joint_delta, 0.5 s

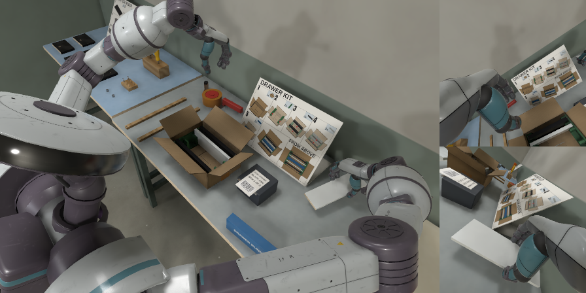R joints 120 31 -125 58 -22 47 97, 908 -193 79, 7 7 -100, 26 96 9, 68, tips 22 14 153, 30 102 155, 6 102 154. L joints 106 60 -51 109 71 -95 41, 713 325 432, -2 -1 -100, -100 0 2, 47, tips 21 -25 153, 30 -91 154, 6 -92 154. Torso joints 463. Base. Camera 92 -436 1009, 45 54 -71, 76 -65 0

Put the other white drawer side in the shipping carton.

R587674516833486203540485t502532495i500480497m500488498 L500500499499499500499501t500500500i499500500m500499500 B500500500
